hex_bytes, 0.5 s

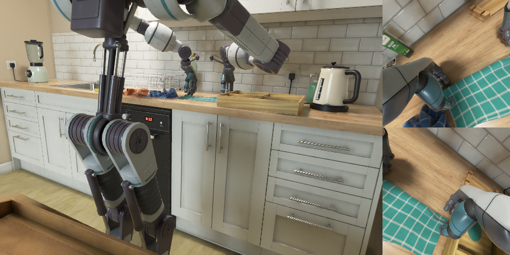R 208 181 1497, -16 94 -31, 45 35 82, 45, tips 21 25 153, 30 91 155, 6 91 154. L -12 180 1617, -17 94 -29, -44 -33 -83, 46, tips 21 -25 153, 30 -91 154, 6 -91 154. Base. Camera 1128, 1 25 97, 100 -3 0

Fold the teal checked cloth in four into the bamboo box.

7FF88079C8008008009EC80080080080080080080080080080477D79E8008008009DA800800800800800800800800800800800800
